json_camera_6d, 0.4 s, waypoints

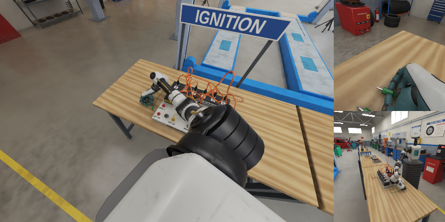R -150 -41 825, -7 88 47, -99 -11 6, 1, tips 18 34 106, 18 57 108, 6 44 67, -10 40 60, -21 40 54. Base. Head -50 55. Camera 664, 2 -56 -83
{"arm": {"position": [-0.150, -0.041, 0.825], "rotation": [-0.103, 0.464, -0.880, -0.992, -0.109, 0.058], "gripper": 0.001, "thumb": [0.018, 0.034, 0.106], "index": [0.018, 0.057, 0.108], "middle": [0.006, 0.044, 0.067], "ring": [-0.010, 0.040, 0.060], "little": [-0.021, 0.040, 0.054]}, "base": [0.000, 0.000, 0.000], "head": [-0.871, 0.961]}

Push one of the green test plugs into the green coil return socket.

{"arm": {"position": [-0.168, -0.069, 0.789], "rotation": [-0.079, 0.502, -0.861, -0.994, -0.106, 0.030], "gripper": 0.000, "thumb": [0.018, 0.038, 0.104], "index": [0.019, 0.052, 0.105], "middle": [0.006, 0.044, 0.063], "ring": [-0.010, 0.041, 0.057], "little": [-0.021, 0.041, 0.052]}, "base": [0.000, 0.000, 0.000], "head": [-0.871, 0.961]}
